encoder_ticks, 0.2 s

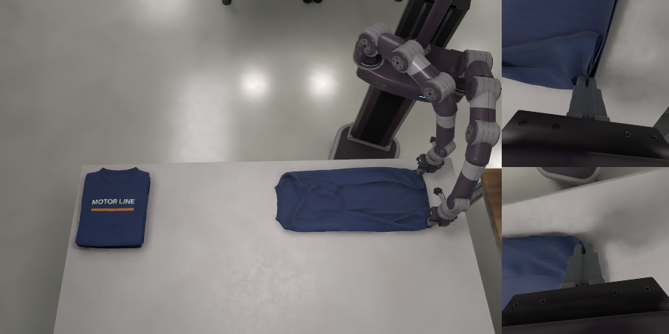R joints -56 73 10 71 -7 29 42, 327 184 40, 2 -7 -100, -35 94 -7, 4. L joints 11 73 15 59 7 31 3, 549 267 43, 4 -6 -100, -34 94 -7, 3. Torso joints 838. Base. Camera 1312 -249 1732, -40 -15 -90, -33 94 -1
1410,2884,2156,2851,1969,2377,2525,4,2168,2884,2214,2721,2128,2405,2086,3,838,0,0,2048

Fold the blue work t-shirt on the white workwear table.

1430,2817,2172,2913,1994,2357,2483,0,2147,2844,2210,2745,2096,2429,2141,0,838,0,0,2048
